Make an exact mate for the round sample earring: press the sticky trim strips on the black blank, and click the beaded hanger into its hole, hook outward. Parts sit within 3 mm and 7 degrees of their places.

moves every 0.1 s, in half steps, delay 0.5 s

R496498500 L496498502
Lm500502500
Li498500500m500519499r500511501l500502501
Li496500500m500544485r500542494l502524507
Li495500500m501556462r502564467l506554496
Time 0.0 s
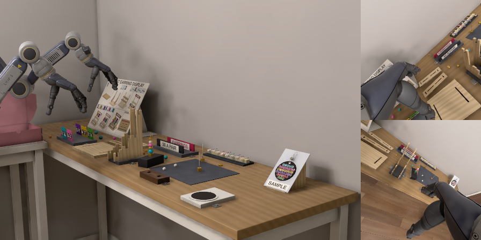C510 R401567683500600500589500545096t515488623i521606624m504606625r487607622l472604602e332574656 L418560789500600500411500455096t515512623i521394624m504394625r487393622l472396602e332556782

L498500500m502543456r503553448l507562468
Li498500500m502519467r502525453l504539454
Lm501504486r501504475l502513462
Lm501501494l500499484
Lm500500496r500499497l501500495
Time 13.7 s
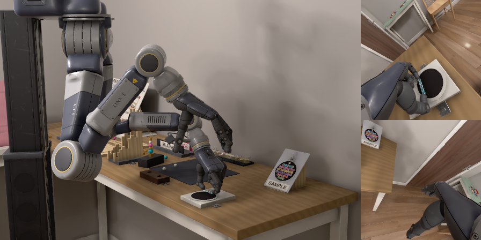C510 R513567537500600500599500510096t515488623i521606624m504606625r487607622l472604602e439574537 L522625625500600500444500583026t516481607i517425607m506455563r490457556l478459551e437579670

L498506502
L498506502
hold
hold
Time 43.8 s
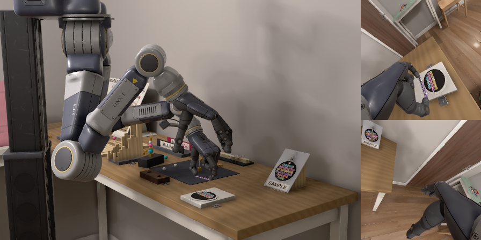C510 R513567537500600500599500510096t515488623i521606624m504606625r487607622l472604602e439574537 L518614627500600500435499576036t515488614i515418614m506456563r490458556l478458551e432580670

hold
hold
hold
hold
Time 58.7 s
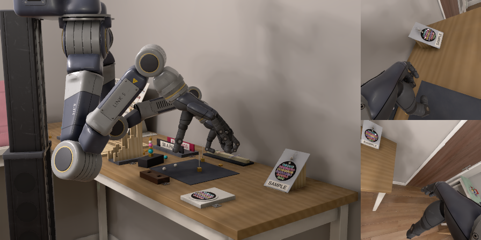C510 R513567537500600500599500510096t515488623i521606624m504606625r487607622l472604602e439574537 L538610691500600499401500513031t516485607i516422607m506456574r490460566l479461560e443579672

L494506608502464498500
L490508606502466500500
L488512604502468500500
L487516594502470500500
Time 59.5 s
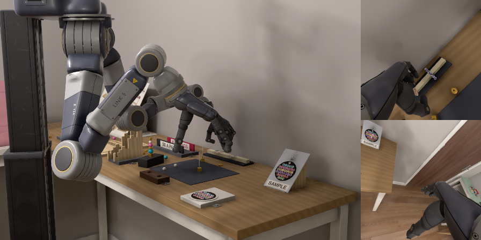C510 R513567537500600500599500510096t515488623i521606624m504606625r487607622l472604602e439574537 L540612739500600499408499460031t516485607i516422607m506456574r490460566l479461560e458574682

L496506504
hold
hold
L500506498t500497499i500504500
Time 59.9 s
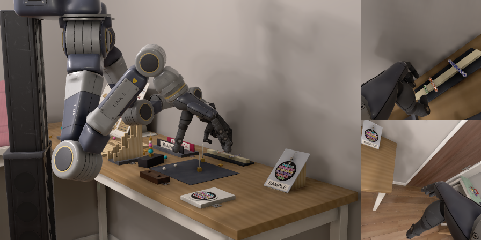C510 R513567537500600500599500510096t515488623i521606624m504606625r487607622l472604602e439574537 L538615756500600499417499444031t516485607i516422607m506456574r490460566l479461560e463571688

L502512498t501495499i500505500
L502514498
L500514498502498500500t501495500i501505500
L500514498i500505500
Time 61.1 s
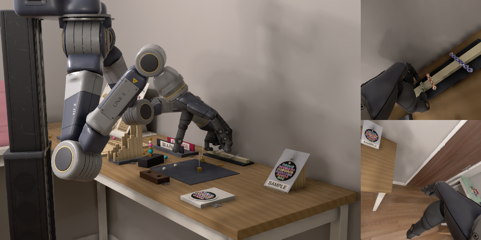C510 R513567537500600500599500510096t515488623i521606624m504606625r487607622l472604602e439574537 L537625758500600500419500441019t517477606i517431607m506456574r490460566l479461560e463570688

Lt501495500i501505500
Li501505500
Lt500501500i500501500
Lt500499499i500502499m500500499l500500499
Lt500496498i501505498m500500497r500500497l500500497
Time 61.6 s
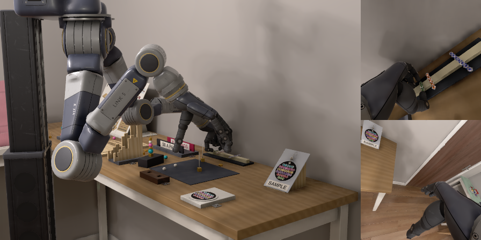C510 R513567537500600500599500510096t515488623i521606624m504606625r487607622l472604602e439574537 L537625758500600500419500441016t517475606i517432608m506457574r490460566l479461559e463570688

L500498498t500496498
L502488492500502500500t501495498i501506498m500500497r500500497
L509478482500504500500m500500497r500500497l501500498
L517476459500512500500m500500497l501499498
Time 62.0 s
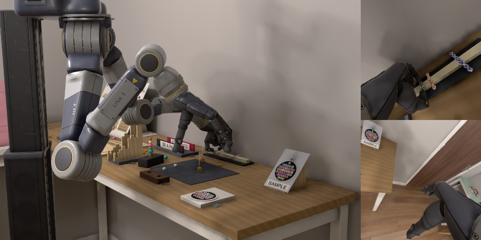C510 R513567537500600500599500510096t515488623i521606624m504606625r487607622l472604602e439574537 L537625759500600500419500441013t517474607i518435608m506457574r490460566l479461559e463570688

L526476431500520500500m500500497r500500497l501499498
L529478411500526500500t500496498m500500497r500500497l500500498
L525484401500530500500
L520488397500532500500m500500497r500499497l500500498
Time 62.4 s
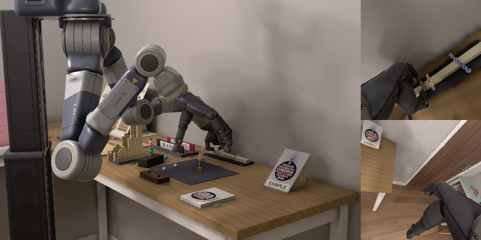C510 R513567537500600500599500510096t515488623i521606624m504606625r487607622l472604602e439574537 L538624757500600500419500442012t517473607i518435608m506456571r490460563l479461557e463570688

L514490392498532500500
L508492392498532500500m500500497l500499498
L504494394500534500500
L500496394500534500500m500499498r499499499l500499499
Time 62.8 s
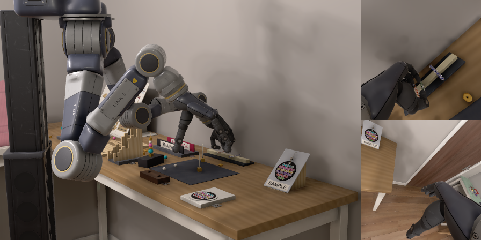C510 R513567537500600500599500510096t515488623i521606624m504606625r487607622l472604602e439574537 L543619744500600500412500453012t518473607i518435608m506456568r490460560l479460554e461572683

L496498392498534500500
L492498392498534500500
L488496396498534500500
L482498395498534500500
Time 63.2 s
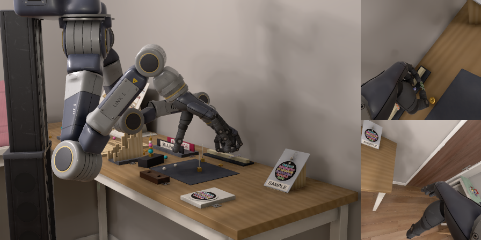C510 R513567537500600500599500510096t515488623i521606624m504606625r487607622l472604602e439574537 L547617717500600500402500480012t518473607i518435608m506456564r490459557l479460552e455576677

L480500395498534500500
L476500395500534500500
L471498397500534498500
L467500399498534500500
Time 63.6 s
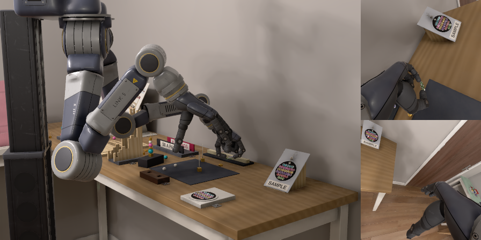C510 R513567537500600500599500510096t515488623i521606624m504606625r487607622l472604602e439574537 L546617693500600500400500506013t518473607i518435608m506455563r490458556l478459551e449578673

L465502399498532500500
L461502401500532500500
L455502402500534500500
L451502406498534500500
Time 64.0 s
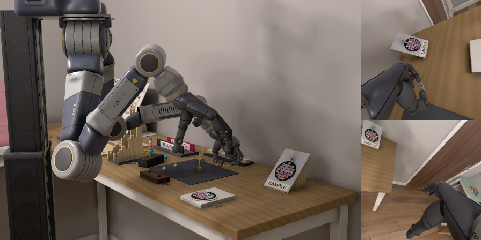C510 R513567537500600500599500510096t515488623i521606624m504606625r487607622l472604602e439574537 L541617669500600501405500532013t518473607i518435608m506455563r490458556l478459551e443579671

L447506408498532500500
L443508412498530500500
L441512418500528500500
L444516432500524500500
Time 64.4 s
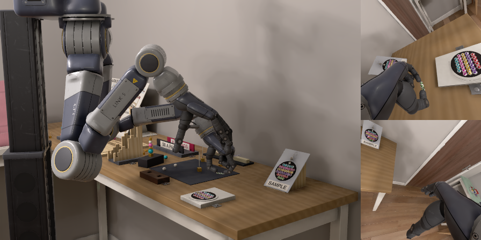C510 R513567537500600500599500510096t515488623i521606624m504606625r487607622l472604602e439574537 L533617647500600501417500555013t518473607i518435608m506455563r490458556l478459551e438579670

L450520450498520500500
L465522469498512500500
L480520485500506500500
L490512496
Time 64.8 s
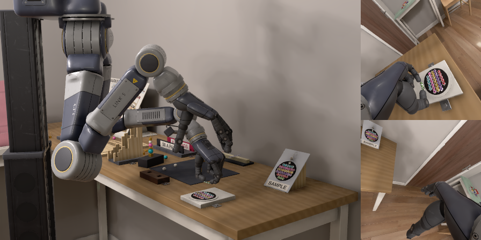C510 R513567537500600500599500510096t515488623i521606624m504606625r487607622l472604602e439574537 L521619626500600500433500574013t518473607i518435608m506455563r490458556l478459551e433580670

hold
hold
hold
Lt499496498i501506497r500499499l500499500
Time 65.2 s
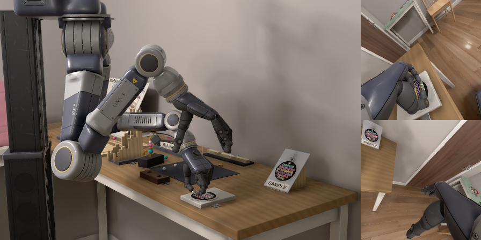C510 R513567537500600500599500510096t515488623i521606624m504606625r487607622l472604602e439574537 L512623616500600500443500582013t518473607i518435608m506455563r490458556l478459551e429580671

hold
hold
L498498504
hold
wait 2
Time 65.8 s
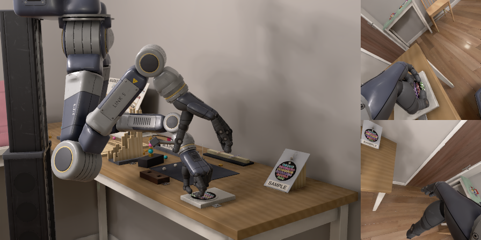C510 R513567537500600500599500510096t515488623i521606624m504606625r487607622l472604602e439574537 L511624616500600500443500582013t518473607i518435608m506455563r490458556l478459551e429580671

L504502504498496500500
L508506508498494500500
L506506506500496500500
L502506502
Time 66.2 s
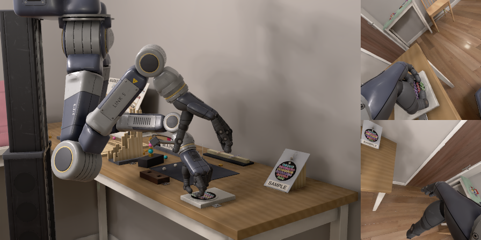C510 R513567537500600500599500510096t515488623i521606624m504606625r487607622l472604602e439574537 L511624616500600500443500582013t517473607i518435608m506455563r490457556l478458551e429580671

L498508500
L498508502
L496504502
hold
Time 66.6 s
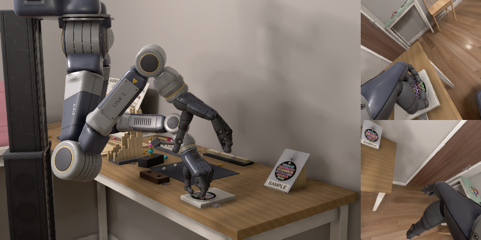C510 R513567537500600500599500510096t515488623i521606624m504606625r487607622l472604602e439574537 L512625617500600499441501581013t517473607i518435608m506455563r490457556l478458551e429580671

hold
hold
hold
hold
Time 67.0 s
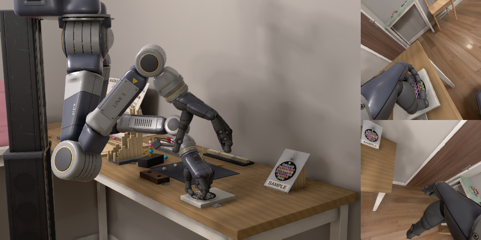C510 R513567537500600500599500510096t515488623i521606624m504606625r487607622l472604602e439574537 L513626617500600499441501580013t517473607i518435608m506455563r490457556l478458551e429580671

hold
hold
Li501505499
Lt500498499i500502499
Lt500501500i500499500
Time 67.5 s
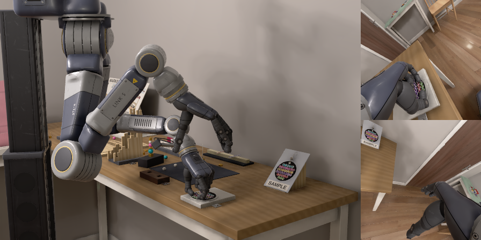C510 R513567537500600500599500510096t515488623i521606624m504606625r487607622l472604602e439574537 L513626617501600500441501580013t517473607i518435608m506455563r490457556l478458551e429580671

Lt500502500i500498500
L498502502t500504500i500497500
hold
Li499497501
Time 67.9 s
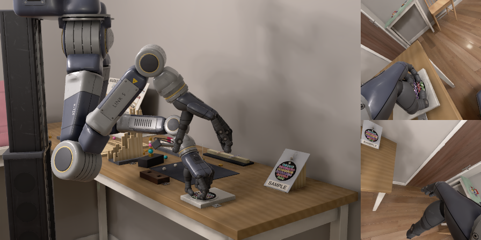C510 R513567537500600500599500510096t515488623i521606624m504606625r487607622l472604602e439574537 L513626617501600500441501580013t517473607i518435608m506455563r490457556l478458551e429580671

Li499497501
Lt499501500
L498494502
L498488502i500498501
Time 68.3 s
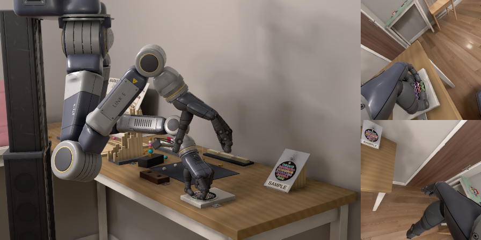C510 R513567537500600500599500510096t515488623i521606624m504606625r487607622l472604602e439574537 L512626617500600500441501580015t517475607i518434607m506455563r490457556l478458551e429580671

L494488508500502500500t500499500m500500502r500501501l500501501
L487492516500504500500m500501506r500501502l500500503
L483496519500504500500r500502506l500501504
L483498519500504500500m500500506r500501504l501502506
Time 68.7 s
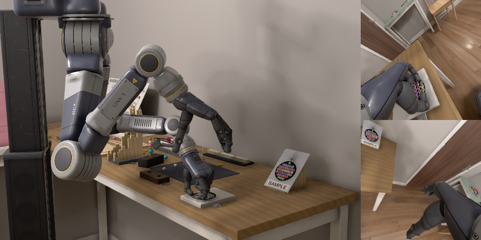C510 R513567537500600500599500510096t515488623i521606624m504606625r487607622l472604602e439574537 L512626617500600500441501580019t517477607i517432607m506455563r490457556l478458551e429580671

L490504514m500500506
L496512506m500500505r500500502l500501502
L498508502r500500502l500500502
L498494500
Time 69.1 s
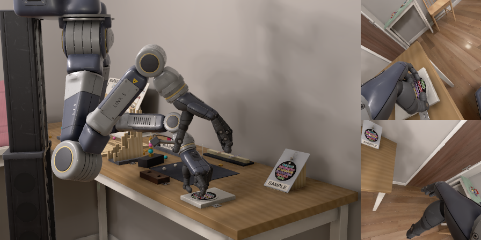C510 R513567537500600500599500510096t515488623i521606624m504606625r487607622l472604602e439574537 L511625618500600500442500581019t516477607i517430608m506456565r490458557l478459552e427579671

L504490504r500500502
L512492508500502500500r500500502l501500501
L512502510r500500502
L504512506m500500501r500500502
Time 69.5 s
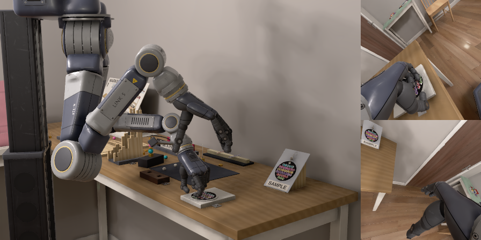C510 R513567537500600500599500510096t515488623i521606624m504606625r487607622l472604602e439574537 L509626621500600500443500582018t516476607i517430607m506456573r490459562l478461557e425579671

L500506502
L498494500
L504490506
L512492512
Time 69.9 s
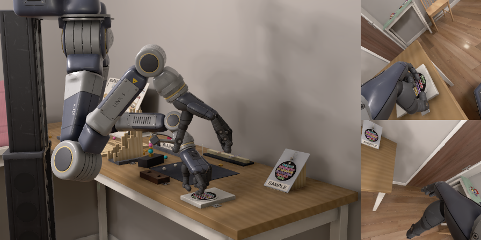C510 R513567537500600500599500510096t515488623i521606624m504606625r487607622l472604602e439574537 L511625622500600500444500583018t516476607i517430608m506456574r490459564l478460559e426579670

L512502512
L504512506
L500506502
L498494502
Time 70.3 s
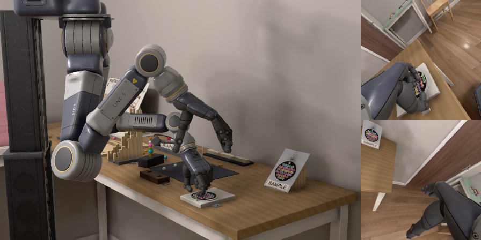C510 R513567537500600500599500510096t515488623i521606624m504606625r487607622l472604602e439574537 L512625622500600500444500583018t516476607i517430608m506456575r490459566l479460559e427579670

L502490506
L510492510
L510502508
L504512504
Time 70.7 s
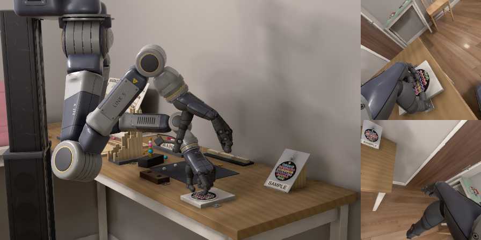C510 R513567537500600500599500510096t515488623i521606624m504606625r487607622l472604602e439574537 L514626624500600500444500583018t516476607i517430607m506456575r490459566l479460559e428580670

L500506502
L498492502
L502490506i499500500
L510494510
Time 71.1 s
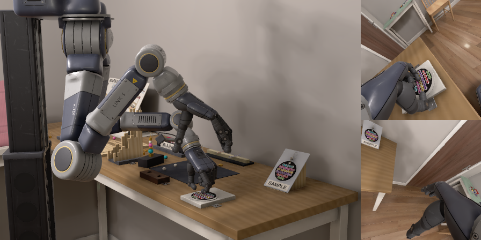C510 R513567537500600500599500510096t515488623i521606624m504606625r487607622l472604602e439574537 L515624625500600500444500583018t516476607i517430608m506456575r490459566l479460559e429580670

L512502510
L506510504t500499500
L498506502
L496492500
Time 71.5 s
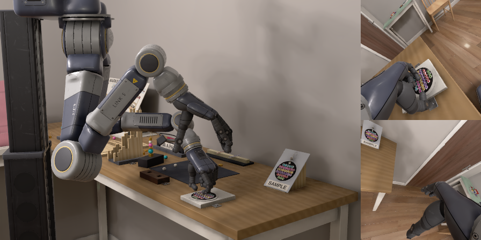C510 R513567537500600500599500510096t515488623i521606624m504606625r487607622l472604602e439574537 L516625626500600500444500583018t516476607i517430608m506456575r490459566l479460559e430580670

L504490504
L512494508
L512502508
L506510506
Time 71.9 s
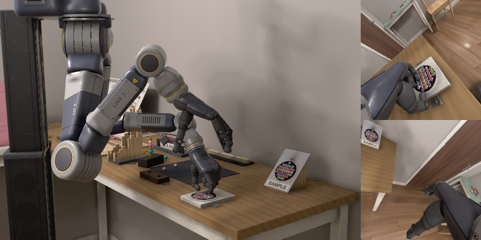C510 R513567537500600500599500510096t515488623i521606624m504606625r487607622l472604602e439574537 L518626627500600500444500583017t516476607i517431607m506456575r490459566l479460559e432580670

L500510504
hold
Li500500501
hold
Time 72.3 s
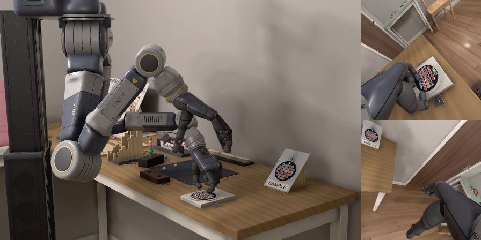C510 R513567537500600500599500510096t515488623i521606624m504606625r487607622l472604602e439574537 L519625628500600500444500583017t517475607i517430607m506456575r490459566l479460559e433580670

Lt501499500i500501501
L496496500t501496500i500504501
L496486502
L496474514500494500500t500499499i500501499
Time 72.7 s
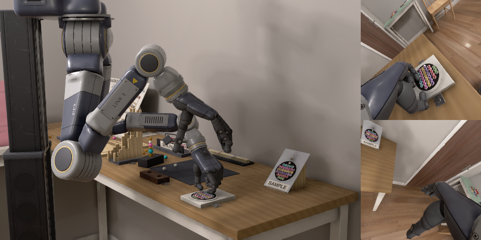C510 R513567537500600500599500510096t515488623i521606624m504606625r487607622l472604602e439574537 L520626628500600500444500583017t517475607i517431607m506456575r490459566l479460559e433580670

L495462532498486502500t500497498i501503498m500500498r500500499l500500499
L492460554498478502500t500499500i500502500m500500499r500500501l500501500
L489464574498470502500t500501500i500502500r500501500
L489468586498464504500t500502501i500500501m500500501r500500501
L489472588498462504500t500499500i500501500
